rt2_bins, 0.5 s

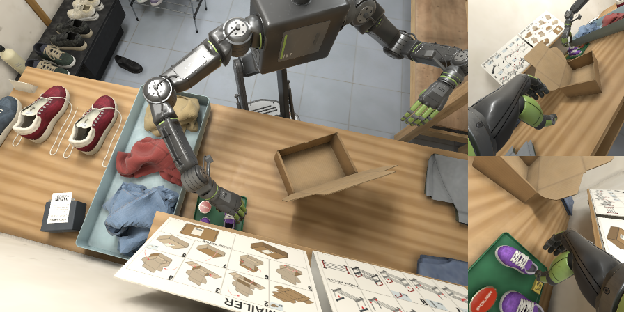R 546 -405 138, 31 -14 -94, 44 90 1, 50, tips 15 14 124, 21 79 125, 4 79 126, -12 80 121, -27 81 109. L 423 305 233, 20 -35 -91, -45 79 -41, 49, tips 15 -15 124, 21 -79 125, 4 -79 125, -12 -80 121, -27 -81 109. Base. Camera 685 -418 1078, -33 9 -94, 29 96 -1

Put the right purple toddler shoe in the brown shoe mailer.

0 130 128 107 127 127 132 79 128 122 128 128 134 128 128 134 128 128 134 128 128 133 128 128 129 128 128 128 128 124 128 128 128 128 128 128 128 128 128 128 128 128 128 128 128 128 128 128
